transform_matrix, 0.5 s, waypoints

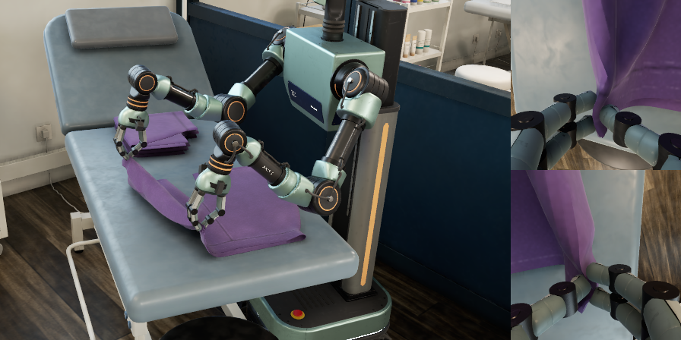R 666 -88 119, 24 0 -97, 97 3 24, 0, tips 0 -12 145, 12 0 145, -12 1 145. L 575 332 100, 31 1 -95, -95 -3 -31, 1, tips 0 12 145, 12 -7 148, -12 -6 147. Base. Camera 1024 1639 913, -37 -82 -43, -92 39 5
right matrix: -0.030 0.971 0.235 0.666 1.000 0.030 0.004 -0.088 -0.003 0.235 -0.972 0.119; gripper: 0.000; thumb: 0.000 -0.012 0.145; index: 0.012 0.000 0.145; middle: -0.012 0.001 0.145
left matrix: 0.031 -0.951 0.308 0.575 -1.000 -0.030 0.007 0.332 0.002 -0.308 -0.951 0.100; gripper: 0.001; thumb: 0.000 0.012 0.145; index: 0.012 -0.007 0.148; middle: -0.012 -0.006 0.147
base: 0.000 0.000 0.000

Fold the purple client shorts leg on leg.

right matrix: -0.030 0.970 0.243 0.666 1.000 0.029 0.008 -0.088 0.001 0.243 -0.970 0.120; thumb: 0.000 0.018 0.126; index: 0.012 -0.021 0.133; middle: -0.012 -0.020 0.133
left matrix: 0.031 -0.951 0.309 0.575 -1.000 -0.030 0.007 0.332 0.002 -0.309 -0.951 0.101; gripper: 0.000; thumb: 0.000 -0.020 0.126; index: 0.012 0.020 0.132; middle: -0.012 0.020 0.132
base: -0.058 0.000 0.000
